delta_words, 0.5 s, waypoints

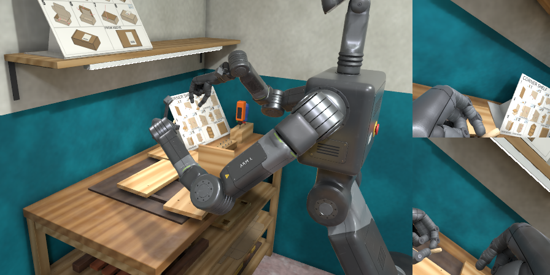R -26 325 1309, -25 96 14, -84 -29 46, 8, tips 15 30 124, 15 64 126, 6 44 75, -10 41 66, -21 39 60. L -113 419 1290, 51 32 80, 85 -5 -53, 0, tips 18 -35 106, 20 -53 108, 6 -44 68, -10 -42 61, -21 -40 54. Base. Camera 689, 1 34 94, 100 -3 0

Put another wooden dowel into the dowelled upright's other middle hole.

R right 1 down 1 away 4 tipaway 0 open 1t501500500i499500500m500500500r500500500l501500499 L right 2 down 1 away 4 tipaway 0 open 1t500500499i500502498m500500500r500500500l500500500 B488538535
